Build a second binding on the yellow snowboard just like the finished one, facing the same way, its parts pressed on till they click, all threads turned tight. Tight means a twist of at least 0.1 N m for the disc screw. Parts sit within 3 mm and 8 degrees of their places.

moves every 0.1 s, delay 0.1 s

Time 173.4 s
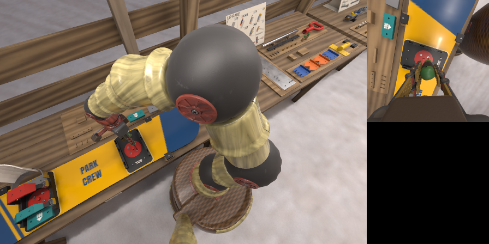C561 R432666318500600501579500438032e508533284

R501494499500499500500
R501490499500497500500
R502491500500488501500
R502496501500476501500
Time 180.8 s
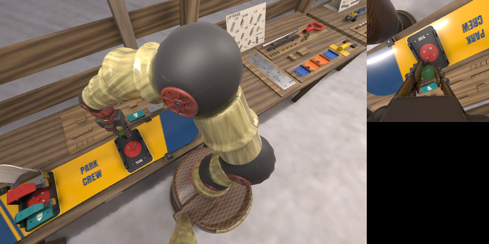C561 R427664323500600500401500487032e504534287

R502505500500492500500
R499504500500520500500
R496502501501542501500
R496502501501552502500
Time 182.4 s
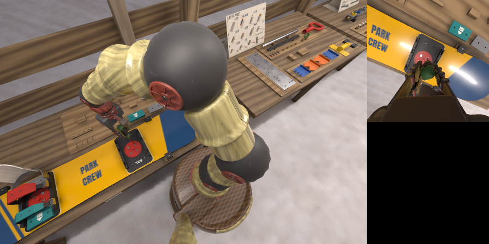C561 R425666328500600498558501582032e501535290

R503502501502512500500
hold
hold
R502498500
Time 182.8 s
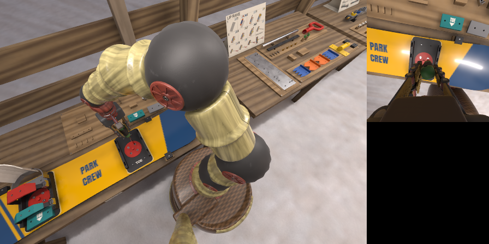C561 R425666328500600499572501569032e501535290

R502495499501497500500
R501494498501479500500
R500496496501458500500
R499497495500448500500
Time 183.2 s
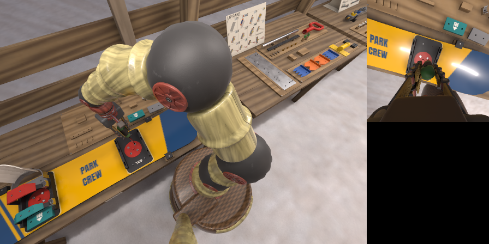C561 R426665328501600500563500578032e502535289

R500498495500447500500
R501498495500447500500
R502498495500447500500
R503498495500447500500
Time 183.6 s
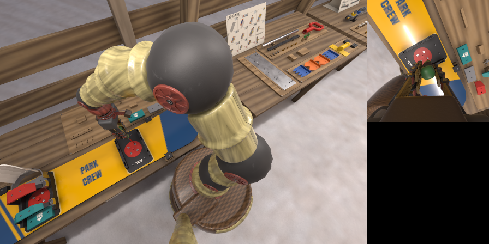C561 R425664326501600500489500599032e502534288

R504498496500447500500
R504498497500447500500
R505498497500447500500
R505499498500447500500
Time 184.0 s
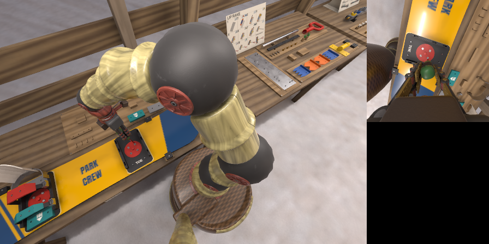C561 R426664324500600500416500554032e503534287

R506499498500446500500
R506498499500446500500
R506498500500450500500
R504502501500469500500
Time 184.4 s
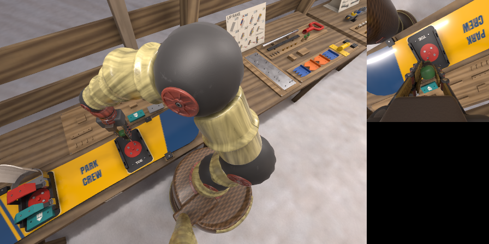C561 R428665323500600500403500477032e505534287

R502505500500493501500
R499503499500521501500
R498504499500542501500
R496504500500552500500
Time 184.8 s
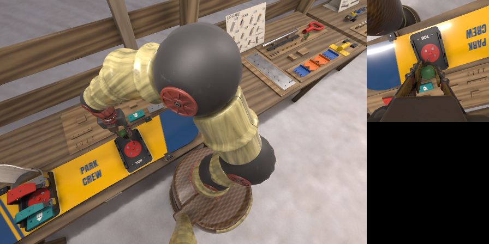C561 R427665324500600500402500481032e504534287

R497503501500554500500
R498504502500554501500
R499504502500554501500
R499504503500555501500
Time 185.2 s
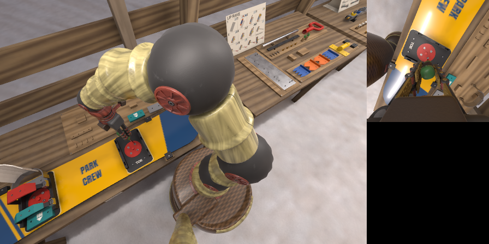C561 R426665324501600500412501548032e502534288

R499504503500555501500
R500504504500554501500
R501504504501554501500
R502504504501555501500
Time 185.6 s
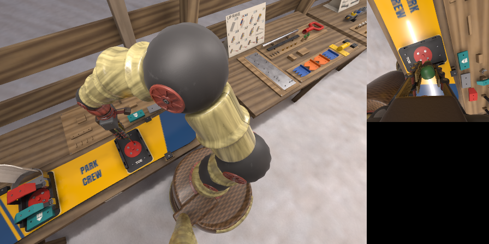C561 R425665326501600500472501596032e501535289

R503504504500555501500
R504504504500554501500
R505504503500554501500
R505504502500555501500
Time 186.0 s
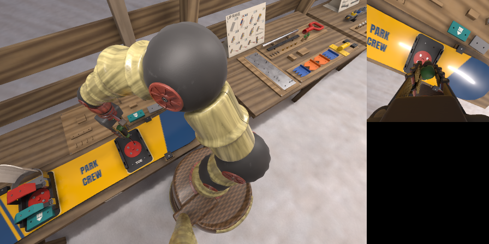C561 R425665328501600500558499582032e500535289

R506504501500555501500
R507503501500554501500
R507502500500554500500
R507501499500555500500
